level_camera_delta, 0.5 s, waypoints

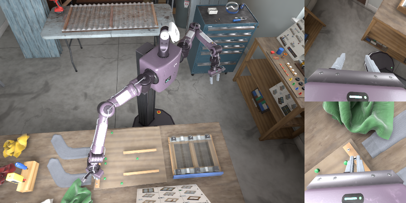R -367 1338 291, -9 98 -19, -90 0 43, 8. L 571 1199 1071, 19 93 -32, -87 1 -50, 62. Base. Camera 1404, 1 82 58, 100 -2 0

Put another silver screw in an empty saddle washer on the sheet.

R532440503500494500492 L500500500 B500500500
